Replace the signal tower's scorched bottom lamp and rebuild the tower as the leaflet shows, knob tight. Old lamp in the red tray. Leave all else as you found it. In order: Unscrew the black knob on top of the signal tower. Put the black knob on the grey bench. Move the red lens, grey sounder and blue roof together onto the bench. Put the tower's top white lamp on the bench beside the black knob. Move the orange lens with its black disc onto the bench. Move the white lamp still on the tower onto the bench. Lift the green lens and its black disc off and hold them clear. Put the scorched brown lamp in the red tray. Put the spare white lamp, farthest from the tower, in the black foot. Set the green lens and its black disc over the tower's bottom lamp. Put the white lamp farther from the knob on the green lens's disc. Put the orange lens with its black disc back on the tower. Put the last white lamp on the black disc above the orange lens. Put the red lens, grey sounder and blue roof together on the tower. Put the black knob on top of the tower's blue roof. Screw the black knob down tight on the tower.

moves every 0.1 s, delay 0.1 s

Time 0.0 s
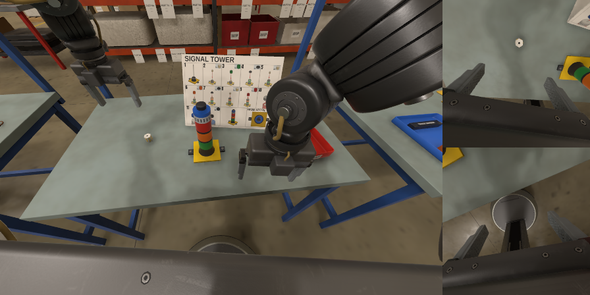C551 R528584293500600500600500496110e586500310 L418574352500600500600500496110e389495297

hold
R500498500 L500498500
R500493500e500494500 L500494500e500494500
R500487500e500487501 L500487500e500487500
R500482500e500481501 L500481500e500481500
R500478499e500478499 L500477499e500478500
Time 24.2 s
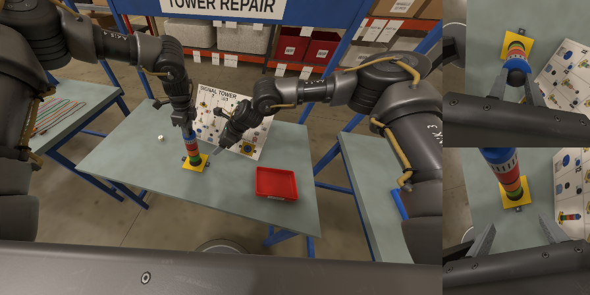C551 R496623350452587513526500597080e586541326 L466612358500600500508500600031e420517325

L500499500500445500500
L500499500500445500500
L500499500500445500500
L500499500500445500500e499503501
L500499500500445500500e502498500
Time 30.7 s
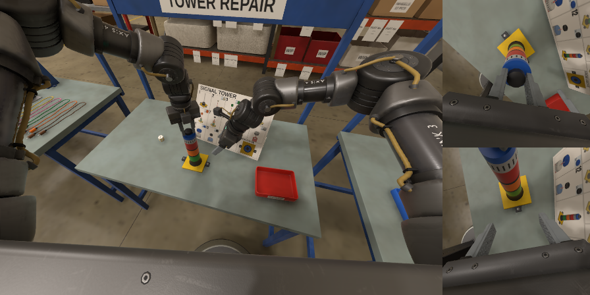C551 R496623350452587513526500597080e585541326 L466612358500600500591500541031e424511323

L500499499500496500500
L500499499500477500500
L500499499500456500500
L500499500500446500500
L501499500500446500500
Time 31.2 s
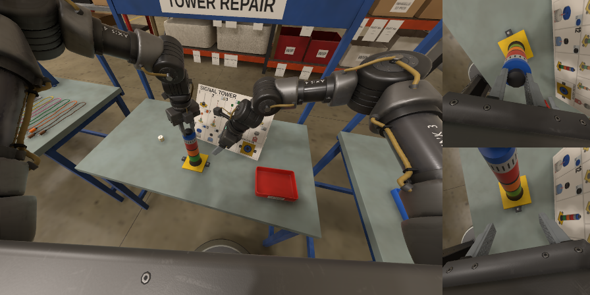C552 R496623350452587513526500597080e586541325 L466612358500600500572500569030e423513323

L501499500500445500500
L501499500500445500500
L501499500500445500500e495508502
L501499500500445500500
L501499500500445500500
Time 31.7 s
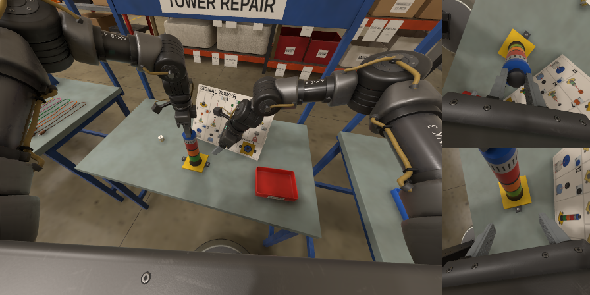C551 R496623350452587513526500597080e586541326 L466612358500600500477500597030e420518325

L501499500500445500500
L500499500500445500500e496507502
L500499500500445500500e500499500
L500499500500445500500
L500499501500445500500e499501500
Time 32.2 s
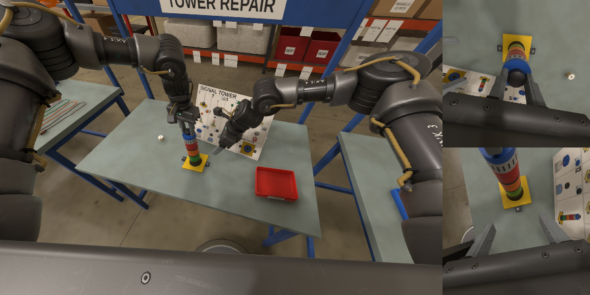C551 R496623350452587513526500597080e586541326 L466612358500600500404500529030e417522326

L500499501500445500500e502496499
L500499501500445501500
L500499501500444501500e501499500
L500499500500445501500e501499500
L500499500500445501500e502497499
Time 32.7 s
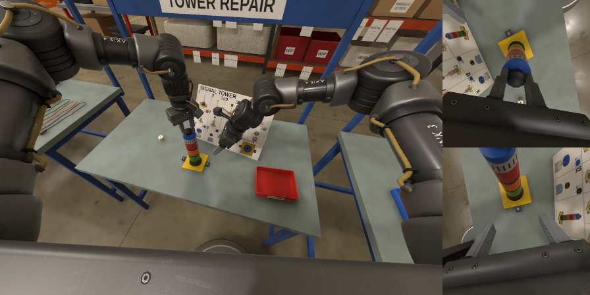C551 R496623350452587513526500597080e585541326 L466612358501600500420500439030e417523327

L500499500500445501500e502497499
L500499500500446500500e501500500
L499499500500445500500e501498500
L499499500500445500500
L500499500500445500500e500500500
